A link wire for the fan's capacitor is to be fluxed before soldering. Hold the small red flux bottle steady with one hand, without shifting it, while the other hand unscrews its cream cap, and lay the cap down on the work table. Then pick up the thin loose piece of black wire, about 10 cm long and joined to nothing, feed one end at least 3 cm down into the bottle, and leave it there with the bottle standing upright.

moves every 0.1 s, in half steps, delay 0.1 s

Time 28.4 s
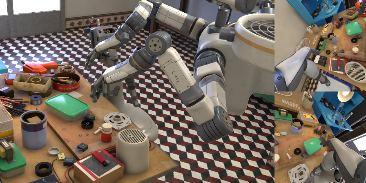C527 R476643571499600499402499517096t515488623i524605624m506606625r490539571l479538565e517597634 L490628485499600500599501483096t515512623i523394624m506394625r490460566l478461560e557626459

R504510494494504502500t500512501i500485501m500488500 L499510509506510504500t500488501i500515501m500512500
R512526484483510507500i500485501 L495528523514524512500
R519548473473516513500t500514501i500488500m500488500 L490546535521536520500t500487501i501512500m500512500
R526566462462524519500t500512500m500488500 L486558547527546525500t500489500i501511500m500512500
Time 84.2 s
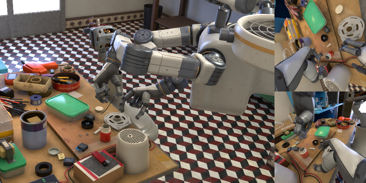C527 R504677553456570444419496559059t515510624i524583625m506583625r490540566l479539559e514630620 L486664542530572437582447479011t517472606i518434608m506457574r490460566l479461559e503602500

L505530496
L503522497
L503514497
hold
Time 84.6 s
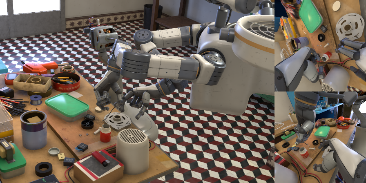C527 R504677553456570444419496559059t515510624i524583625m506583625r490540566l479539559e514630620 L487670541530572437582447478011t517472606i518434608m506457574r490460566l479461559e503605499

hold
hold
hold
L501500497
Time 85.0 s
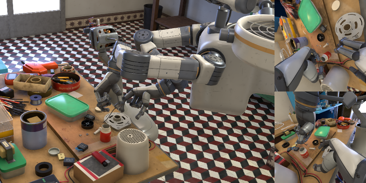C527 R504677553456570444419496559059t515510624i524583625m506583625r490540566l479539559e514630620 L488670541530572437582447478011t517472606i518434608m506457574r490460566l479461559e503605499

L505500496
L507502496
L507504496
L505510496
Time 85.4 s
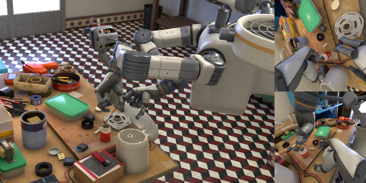C527 R504677553456570444419496559059t515510624i524583625m506583625r490540566l479539559e514630620 L489670540530572437582447478011t517472606i518434608m506457574r490460566l479461559e503605498

L502514499
L499518503
L498520507
hold
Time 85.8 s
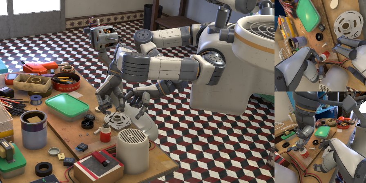C527 R504677553456570444419496559059t515510624i524583625m506583625r490540566l479540559e514630620 L489673540530572437582447478011t517472606i518434608m506457574r490460566l479461559e503607499

L499504503
hold
L500500500
hold
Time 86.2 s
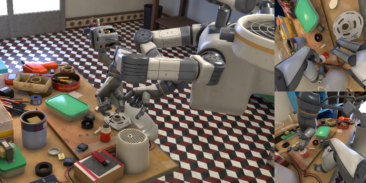C527 R504677553456570444419496559059t515510624i524583625m506583625r490540566l479539559e514630620 L489675541530572437582447478011t517472606i518434608m506457574r490460566l479461559e503607500

hold
hold
L497508505
L493516511
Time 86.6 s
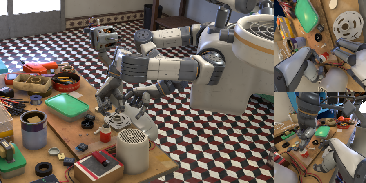C527 R504677553456570444419496559059t515510624i524583625m506583625r490540566l479539559e514630620 L489675541530572437582447478011t517472606i518434608m506457574r490460566l479461559e502607500

L493522511e493502517
L494522506e494506515
L492522502e496510508
L492522502
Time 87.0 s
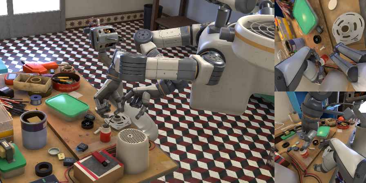C527 R504677553456570444419496559059t515510624i524583625m506583625r490540566l479539559e514630620 L488679542530572437582447478011t517472606i518434608m506457574r490460566l479461559e501608502

L492520501
L491518497
L488516495
L490514495
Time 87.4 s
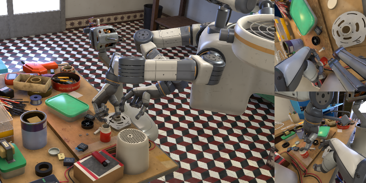C527 R504677553456570444419496559059t515510624i524583625m506583625r490540566l479539559e514630620 L485683542530572437582447478011t517472606i518434608m506457574r490460566l479461559e501611503

L495510497
L499508498
hold
hold
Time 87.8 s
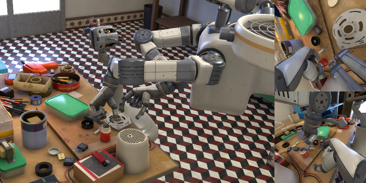C527 R504677553456570444419496559059t515510624i524583625m506583625r490540566l479539559e514630620 L484686542530572437582447478011t517472606i518434608m506457574r490460566l479461559e501612503

hold
L502500499t499510500i499489499
L506502498t498510500
L508504498t499509500
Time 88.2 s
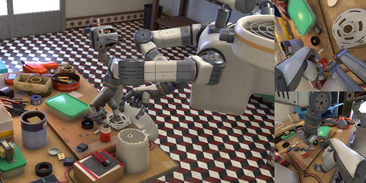C527 R504677553456570444419496559059t515510624i524583625m506583625r490540566l479539559e514630620 L485686542530572437582447478023t516479606i517426607m506457574r490460566l479461559e501612503

L508504498i499498500
L508504498t500501500
L508504499
L508504499
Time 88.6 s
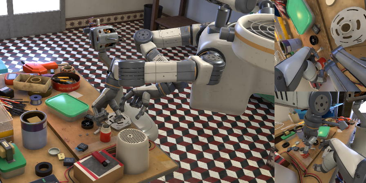C527 R504677553456570444419496559059t515510624i524583625m506583625r490540566l479539559e514630620 L486687541530572437582447478027t516483607i516424607m506457574r490460566l479461559e501613502

L506504498
L504502499
hold
hold
hold
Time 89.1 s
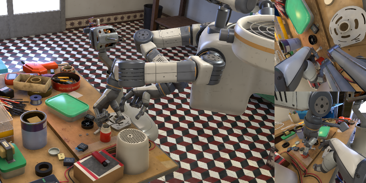C527 R504677553456570444419496559059t515510624i524583625m506583625r490540566l479539559e514630620 L488687541530572437582447478027t516482606i516424607m506457574r490460566l479461559e501613502

L497500499t499507508i499490512
L494500500t500511514i499489516
L490500501t500511514
L489500504t500506508i500496505
L489498504
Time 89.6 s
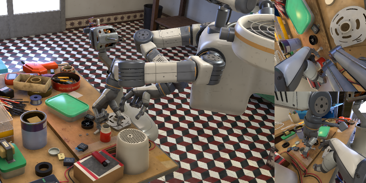C527 R504677553456570444419496559059t515510624i524583625m506583625r490540566l479539559e514630620 L486687541530572437582447478043t516493620i515412623m506457574r490460566l479461559e501613502

L489498506
L489498506t499501500
L489498504
L489498504t500501500
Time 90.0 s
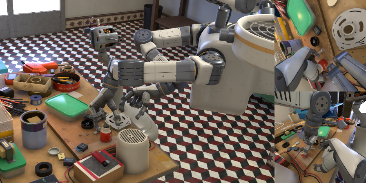C527 R504677553456570444419496559059t515510624i524583625m506583625r490540566l479539559e514630620 L484687542530572437582447478046t515495623i515410624m506457574r490460566l479461559e500613504

L489498504
hold
hold
L500500500
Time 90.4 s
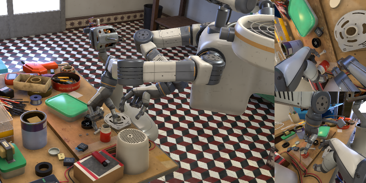C527 R504677553456570444419496559059t515510624i524583625m506583625r490540566l479540559e514630620 L482686543530572437582447478047t515496623i515410624m506457574r490460566l479461559e500613505

hold
hold
hold
hold
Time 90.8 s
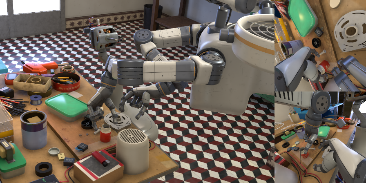C527 R504677553456570444419496559059t515510624i524583625m506583625r490540566l479539559e514630620 L482686543530572437582447478047t515496623i515410624m506457574r490460566l479461559e500613505

L497478503
L496456506500502500500
L493438504502514499500
L490432501506524498500e512460479
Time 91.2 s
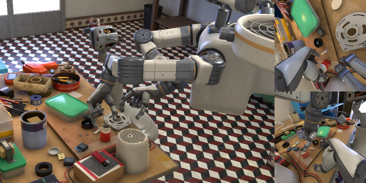C527 R504677553456570444419496559059t515510624i524583625m506583625r490540566l479539559e514630620 L481682544529572437582447478047t515496623i515410624m506457574r490460566l479461559e500611504

L492442501506522498500e513464477
L494458500506518498500
L497478499
hold
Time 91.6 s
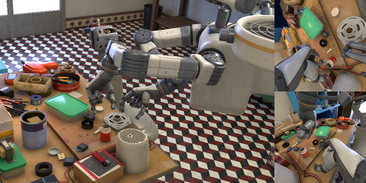C527 R504677553456570444419496559059t515510624i524583625m506583625r490540566l479539559e514630620 L479669544519574436576448462047t515496623i515410624m506457574r490460566l479461559e503604500

hold
hold
hold
Lt500502500i500498500
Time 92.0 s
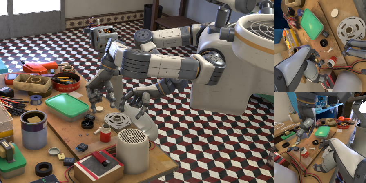C527 R504677553456570444419496559059t515510624i524583625m506583625r490540566l479539559e514630620 L479669543519574436576448462047t515496623i515410624m506457574r490460566l479461559e503604500

Lt500507501i500493501
Lt500512501i500488501
Lt500512500i500489499
Lt500509499i501492499
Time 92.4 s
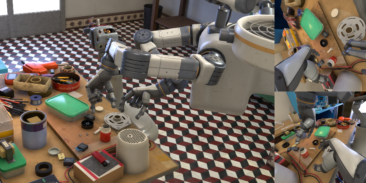C527 R504677553456570444419496559059t515510624i524583625m506583625r490540566l479539559e514630620 L479669543519574436576447462059t515503624i515402625m506457574r490460566l479461559e503604500

hold
Li500498500
hold
L500500500500502500500t500499500i500503501
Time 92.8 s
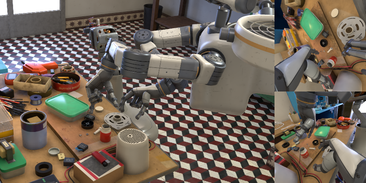C527 R504677553456570444419496559059t515510624i524583625m506583625r490540566l479539559e514630620 L479669543519574436576447462072t515512623i515394623m506457574r490460566l479461559e503604500

L502498493502510499500t500489501i500512501
L503494484506522498500t500484501i500512501
L503490478508532499500t500486501i500512500
L503488476508536499500t500487500i500511500
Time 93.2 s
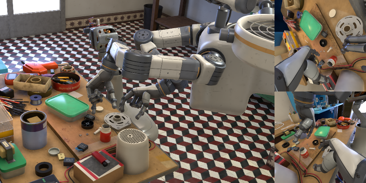C527 R504677553456570444419496559059t515510624i524583625m506583625r490540566l479539559e514630620 L479668541513576436571448453052t515499624i515408626m506457574r490460566l479461559e506604494

L505490475508536498500t500487500i500512500
L505490475508534498500t500487500i500511500
L504490473510536497500t500489500i500512500
L505492475510536497500t500491500i500512500
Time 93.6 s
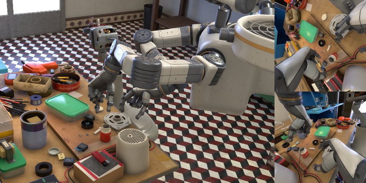C527 R504677553456570444419496559059t515510624i524583625m506583625r490540566l479539559e514630620 L479666537498579439557450435032t515485625i515421626m506457574r490460566l479461559e511604485

L507494477507536496500t500492500i500506500
L510494480507536496500t500498500i500505500
L513498483508536498500t500496500e539504464
L516502484508536498500t500498499i500504499
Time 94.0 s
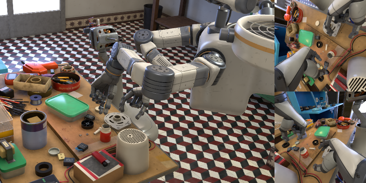C527 R504677553456570444419496559059t515510624i524583625m506583625r490540566l479539559e514630620 L480664532483583447533454417017t515476625i515432626m507457574r490460566l479461559e522607474

L520504489510534497500t501492498i501509498m500500498r500500498l500500499
L523508493510534497500t500498499i500503499m499500500r500501500l500500501
L526512496508536498500t500494499i500506499m500500498r500500499l500500499
L529514499508536498500t499502501i499495501m500500501r500500501l500500501
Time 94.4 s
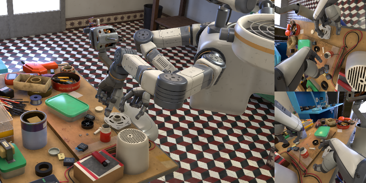C527 R504677553456570444419496559059t515510624i524583625m506583625r490540566l479539559e514630620 L485666530472587459509460409008t516471623i516438624m506457573r490460565l479461559e529610468

L531516498508536498500i499495501
L532518500508536498500
L532524500507532496500
L530530501507526496500
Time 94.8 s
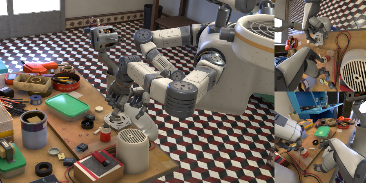C527 R504677553456570444419496559059t515510624i524583625m506583625r490540566l479539559e514630620 L491669530464589473483465408012t515472624i515434625m506457574r490460566l479461560e536613464

L524534503504518499500
L518538505502510499500
L513536502
L509532501
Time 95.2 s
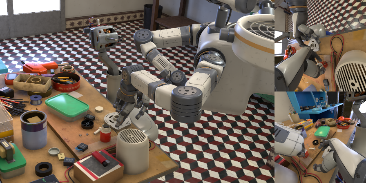C527 R504677553456570444419496559059t515510624i524583625m506583625r490540566l479539559e514630620 L496677531462590479472468410012t515472624i515434625m506457574r490460566l479461560e538615463

L507522502
hold
hold
L498502501498500501500t500499500i500501500
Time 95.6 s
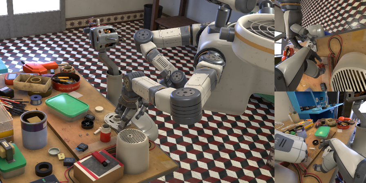C527 R504677553456570444419496559059t515510624i524583625m506583625r490540566l479539559e514630620 L497681532463590480472468409012t515472624i515434625m506457574r490460566l479461560e538615464

L496516499496498501500t500497500i500502500
L493532498494498502500t501493499i501506499m500500498r500500499l500500499
L492536496492498502500t500498500i500502500m500499500r499500500l500501500
L494534496t501494498i501506498m500500499r500500499l500500499
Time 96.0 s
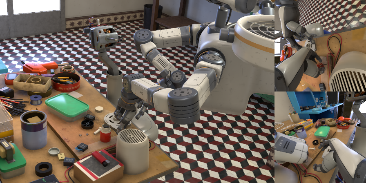C527 R504677553456570444419496559059t515510624i524583625m506583625r490540566l479539559e514630620 L496684531462590477473465410007t515469624i515437625m506457574r490460566l479461559e536616464

L497528497t500499500i500501500m500500501r500500501l501500500
L499522498498500501500t500495499i500505499m500500499r500500499l501500499
L500512500t500491497i501509497m500500497r500500497l501500497
Lt499504501i499497501m500500501r500500501l500500501
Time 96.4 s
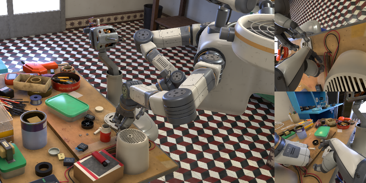C527 R504677553456570444419496559059t515510624i524583625m506583625r490540566l479540559e514630620 L496691531461589474474463411000t516464623i516442624m506456573r490460565l479461559e533617466

Lr500500502
Lt500508502i499492502l500500502
Lt500503501
Li500499500
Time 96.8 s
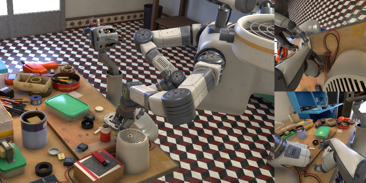C527 R504677553456570444419496559059t515510624i524583625m506583625r490540566l479539559e514630620 L496691531461589474474463411006t515468624i515438625m506456574r490460566l479461560e533617466

Lt500495500i500504500
L499500498t500494500i500504500
L497500497t500495500i500504500
Lt500496500i501504500
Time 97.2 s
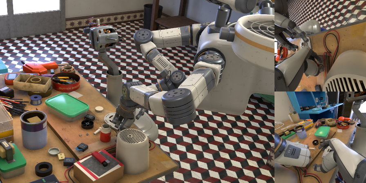C527 R504677553456570444419496559059t515510624i524583625m506583625r490540566l479539559e514630620 L495691530461589474474463411000t515464624i516441625m506456574r490460566l479461560e533617466

Lt500496500i501504500
Lt500496500i501504500
Lt500495500i500504500
Lt500495500i500504500
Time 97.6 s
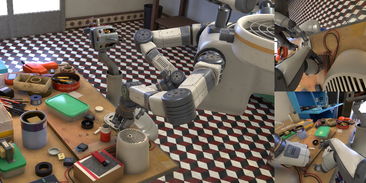C527 R504677553456570444419496559059t515510624i524583625m506583625r490540566l479539559e514630620 L495691530461589474474463411000t515460625i517445626m506456574r490460566l479461560e533617466

L500498500501498497500t500494500i500505500
L501492504500494487500t500494499i501505499
L502486508500488479500t500494499i501507498e473488513
L502484512500486473500t500493497
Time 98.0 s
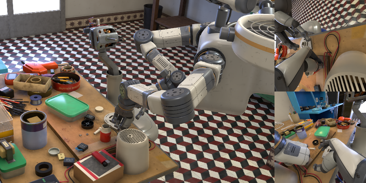C527 R504677553456570444419496559059t515510624i524583625m506583625r490540566l479540559e514630620 L496689531470591472475465410000t515459626i517448626m506456574r490460566l479461560e531616467

L502484512498484467500t500489496i501509497m500500497r500499498l500500498
L499482515498482463500t501483494i503514494r500500497
L497480518498480463500m500500497r500500497l501500497
L494482519498480463500m500500497r500500497
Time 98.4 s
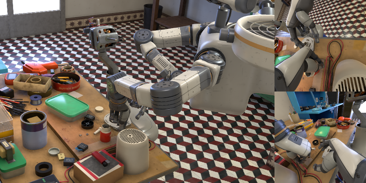C527 R504677553456570444419496559059t515510624i524583625m506583625r490540566l479539559e514630620 L497686533495595469478468408000t515458625i518449626m506456572r490460564l479461558e525615471

L490486516499482465500m500500497r500500497l501499498
L487488511500484466500m500500497r500500497l501500498
L484490509498484467500m500500497r500500497l500500498
L483492507498484469500m500500497l500500498
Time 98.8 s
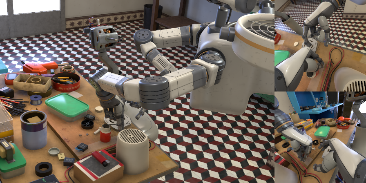C527 R504677553456570444419496559059t515510624i524583625m506583625r490540566l479539559e514630620 L495683536528591468483472405000t515457625i520448626m506456567r490460560l479461554e515615479

L483494506499486471500m500500497r500499497l500500498e472504530
L482494504499486471500m500500497l500499498e473502532
L482496504500488475500t501485495m500499498
L490498501499492485500m500499498r499499499l500499499
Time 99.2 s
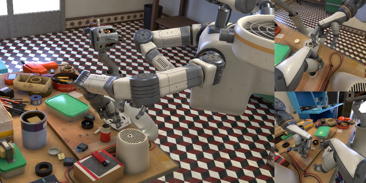C527 R504677552456570444419496559059t515510624i524583625m506583625r490540566l479540559e514630620 L492682537550582471488474404000t515457625i520448626m507456564r490459557l479460552e510617486

Ll500499499
L500500500r500499499
L500502500500500500500r500499499
Lr500498499
L499500498499500498500
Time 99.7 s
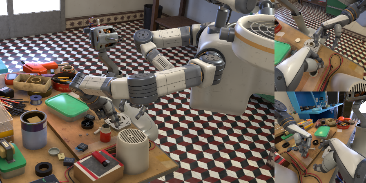C527 R504677553456570444419496559059t515510624i524583625m506583625r490540566l479540559e514630620 L492682538552581472488474404000t515456625i520448626m507455562r490458556l478459551e509617487

L495500497498496494500
L492500496499492490500
L492500494498490488500
L494500496498492488500
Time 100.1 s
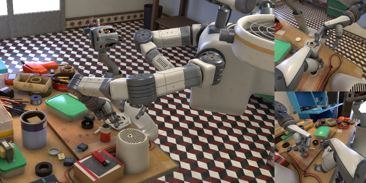C527 R504677553456570444419496559059t515510624i524583625m506583625r490540566l479540559e514630620 L491682537557578473491473404000t515456625i520448626m507455562r490457556l478459551e508618488

L497500499
hold
hold
Lt501486495i499514494
Lt500495498i498508497m500500503r500502502l500501501
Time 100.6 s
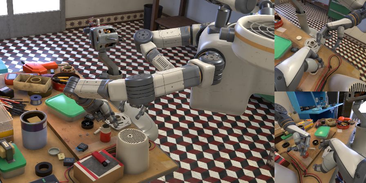C527 R504677553456570444419496559059t515510624i524583625m506583625r490540566l479539559e514630620 L491681537561575474492473404000t515456625i519448626m507455562r490457556l478459551e508619489

Lt500510500i498493500m500502507r500501503l501502505
Lt501517500i497480501m500501507r500502506l501503506
Lt501520499i497480500m500500506l501501506
Lt500513499i498488499m500500506l500500504
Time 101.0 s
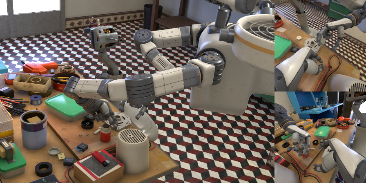C527 R504677553456570444419496559059t515510624i524583625m506583625r490540566l479539559e514630620 L491681537561575474492473404012t515472625i515432626m507456570r490459562l479461557e508619489

Lt500505499i499498499m500501503r500500502
Lm500500502r500500502
Li500501500r500500502
Lr500500502
hold
Lr500501501
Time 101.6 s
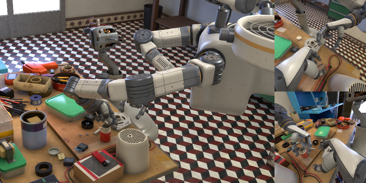C527 R504677553456570444419496559059t515510624i524583625m506583625r490540566l479539559e514630620 L491681537561575474492473404018t515477624i515430625m507457574r490460565l478461559e508619489

hold
L500498500r500500501
L497488499
L494474500
L490456501
L486438502
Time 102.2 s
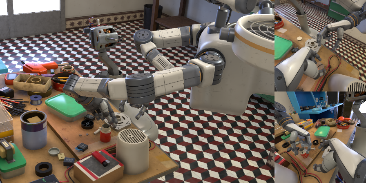C527 R504677553456570444419496559059t515510624i524583625m506583625r490540566l479539559e514630620 L490679536561575474492473404018t515477624i515430625m507457574r490460566l478461559e508618489

L484428503
L486428502e496468508
L488440502e498472507
L492458502e496480508
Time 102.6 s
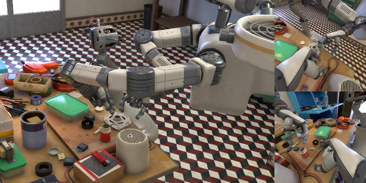C527 R504677553456570444419496559059t515510624i524583625m506583625r490540566l479540559e514630620 L487665537561575474493473404018t515477624i515430625m507457574r490460566l478461559e507612490

L496482501
hold
L500500500
hold
